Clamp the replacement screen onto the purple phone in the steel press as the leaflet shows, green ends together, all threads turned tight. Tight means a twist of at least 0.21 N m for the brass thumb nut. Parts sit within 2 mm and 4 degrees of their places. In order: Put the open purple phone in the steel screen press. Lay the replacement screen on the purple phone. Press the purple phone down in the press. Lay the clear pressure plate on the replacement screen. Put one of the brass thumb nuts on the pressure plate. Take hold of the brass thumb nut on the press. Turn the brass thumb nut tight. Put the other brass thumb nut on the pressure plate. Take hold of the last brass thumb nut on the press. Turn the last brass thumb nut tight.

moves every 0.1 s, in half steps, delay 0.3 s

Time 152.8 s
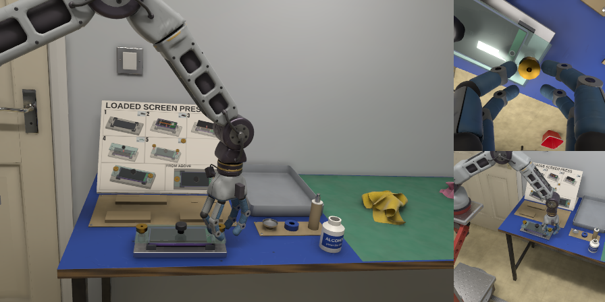C518 R506618465500600500565500576030t518477646i518523647m482523647r482477647e444488442

R498502518501384501500
R494500517500384500500
R491500517500384500500
R490500513500386500500
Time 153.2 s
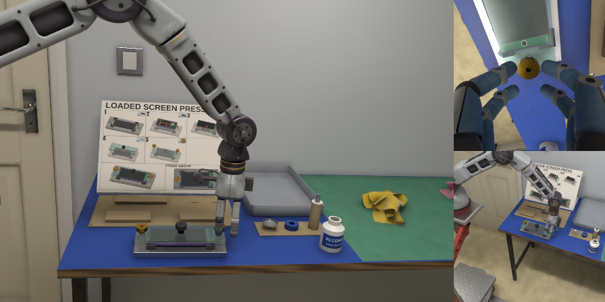C518 R508618469500600500486500599030t518477646i518523647m482523647r482477647e445490444

R487500510500386500500
R483500508500384500500
R483500505501392501500
R484500501501404501500
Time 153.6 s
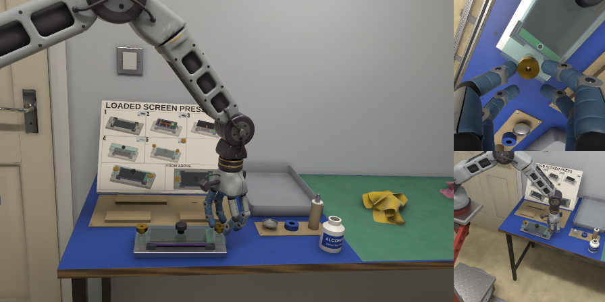C518 R506618472500600499417500555030t518477646i518523647m482523647r482477647e443489446

R490500498500432500500
R496500498500468500500
hold
hold
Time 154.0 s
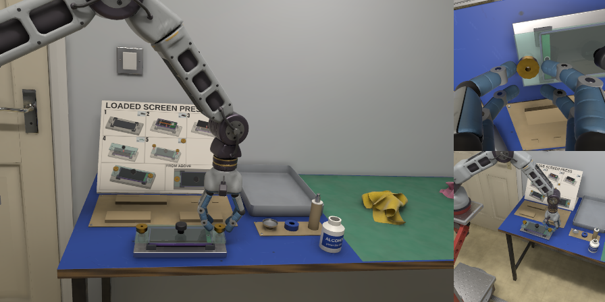C518 R502618473500600500401500484030t518477646i518523647m482523647r482477647e442487446

hold
R500500500500504500500t500503500i500496500m500496500r500504500
R501500501500512500500t500505500i500495500m500495500r500506500
R504500502500528500500i500495500m500495500
